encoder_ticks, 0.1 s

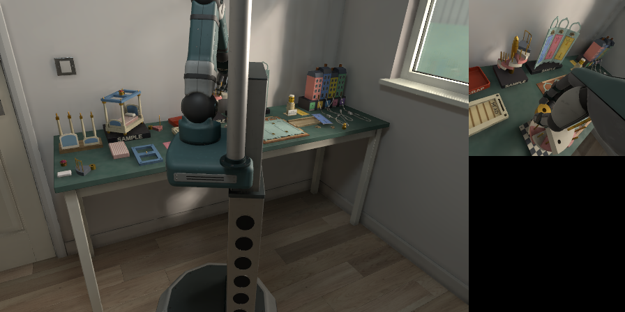R joints 97 14 118 9 28, 24 -533 1064, 27 -11 -96, -49 -87 -3, 17, tips 15 30 124, 20 61 125, 4 63 125. Torso joints 672. Base. Camera -59 998 1479, 0 -89 -45, -100 -2 3
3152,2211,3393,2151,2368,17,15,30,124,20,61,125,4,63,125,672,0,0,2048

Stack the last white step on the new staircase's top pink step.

3153,2212,3392,2152,2367,2,17,53,117,20,47,120,5,55,122,672,-57,-2,2106
